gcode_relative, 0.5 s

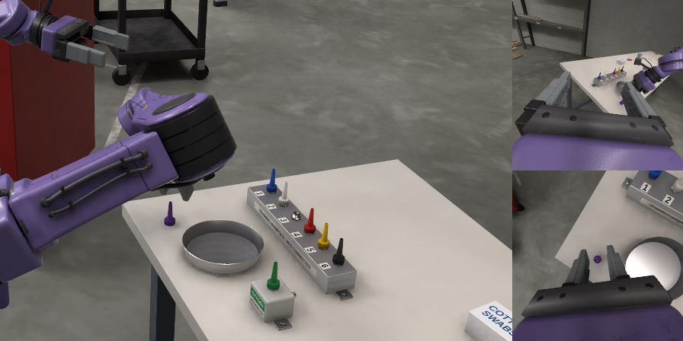R 467 99 73, 39 33 -86, 66 -75 1, 34. L 427 358 241, 74 -67 -10, -67 -74 0, 94. Camera -22 -1131 819, 41 78 -47, 90 -43 8

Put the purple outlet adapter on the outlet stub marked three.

T1 G91 G1 X-1.5 Y1.0 Z-1.1 A0.3 B-0.3 C0.0 S34.0
